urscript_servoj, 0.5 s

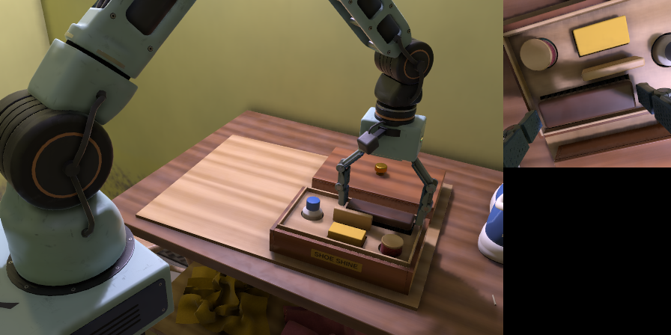R joints 5 42 -15 97 13 43 -43, 533 -147 79, 0 -1 -100, -29 96 -1, 126. Torso joints 329. Base. Camera -156 -484 592, 62 60 -50, 69 -72 0
servoj([0.0872, 0.7293, -0.2591, 1.6851, 0.2319, 0.7576, -0.7516])
rq_move(22)
set_torso([0.329])
set_base([0.000, 0.000, 0.0000])

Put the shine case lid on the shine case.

servoj([0.0335, 0.7699, -0.2606, 1.4932, 0.2174, 0.9133, -0.6569])
rq_move(95)
